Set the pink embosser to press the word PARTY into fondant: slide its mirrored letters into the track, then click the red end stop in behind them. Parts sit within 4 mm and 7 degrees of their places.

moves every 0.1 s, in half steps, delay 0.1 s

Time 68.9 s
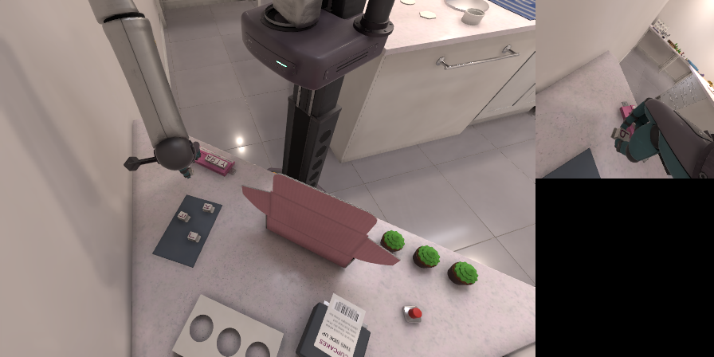C556 R438652363500600500463500593008t515530624i516560625m506545563r490543556l478542551e432525379

R477502575500458500500
R480508573500456500500
R480512571500456502500
R482518570500456502500
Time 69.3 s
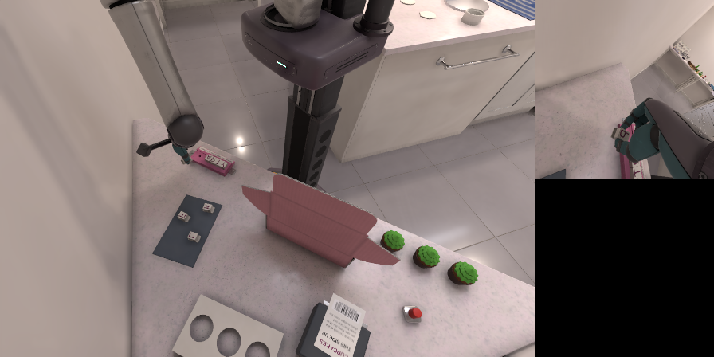C556 R434653376500600500440500580008t515530624i516560625m506545563r490543556l478542551e431522384

R487522569500458500500
R491528566500458500500
R497532558500458500500
R501536545500458500500e486536518
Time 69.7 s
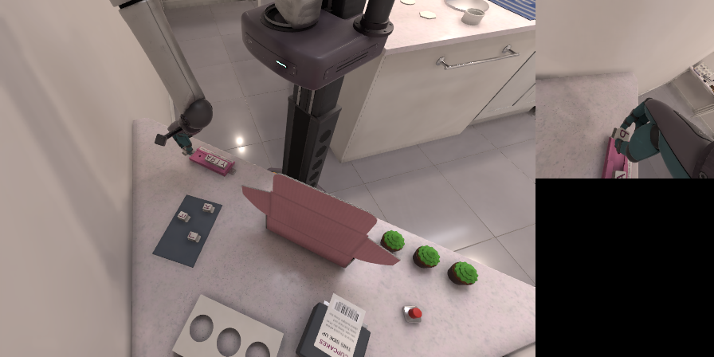C556 R431658387500600500421500561008t515530624i516560625m506545563r490543556l478542551e430524387

R502534531500462500500
R502524519500476500500
Rt502510498
hold
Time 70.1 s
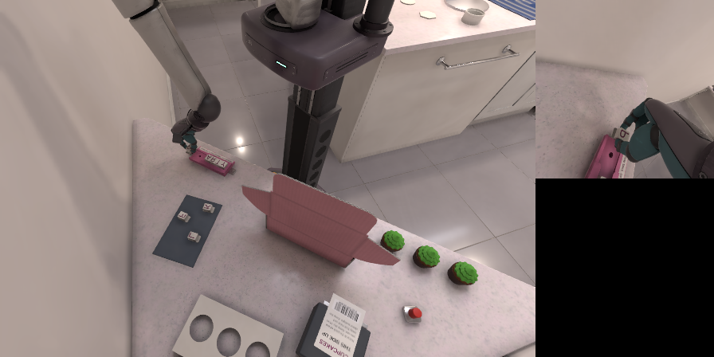C556 R432663391501600500412500547008t515530624i516560625m506545563r490543556l478542551e428529389

hold
R502498500
hold
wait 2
R502498498
